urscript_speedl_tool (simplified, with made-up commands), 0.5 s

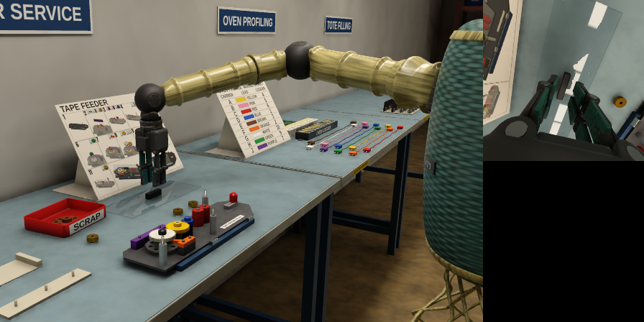R -248 427 1409, 1 100 0, 88 -1 -48, 30. Base. Camera 488, 0 25 97, 100 -2 0

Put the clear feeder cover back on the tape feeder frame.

speedl(in_tool([0.000, -0.001, 0.007, 0.01, 0.00, 0.03]), a=5)
rq_move(187)
set_base([0.000, 0.000, 0.000])
